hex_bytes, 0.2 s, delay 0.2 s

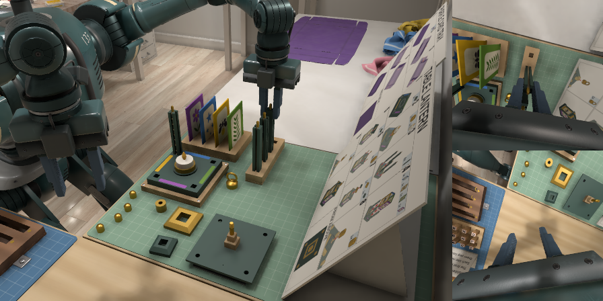R -224 361 443, 0 100 0, 98 0 20, 45. L 84 434 768, 0 100 0, 91 0 -42, 17. Base. Camera 563, -2 57 82, 100 3 0

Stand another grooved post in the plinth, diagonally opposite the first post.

80080080080080080096880280176B800800800EA6800800800
